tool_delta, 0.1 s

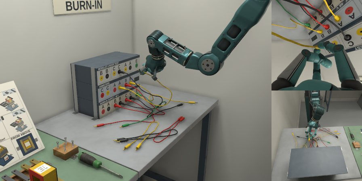R 47 384 1354, -40 63 67, -73 -66 19, 19, tips 0 30 106, 11 6 150, -10 6 150. Base. Camera 1441, 0 34 94, 100 1 0

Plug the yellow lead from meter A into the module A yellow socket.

R506532523513501497500t500500500i479488484m521488484 B500500500
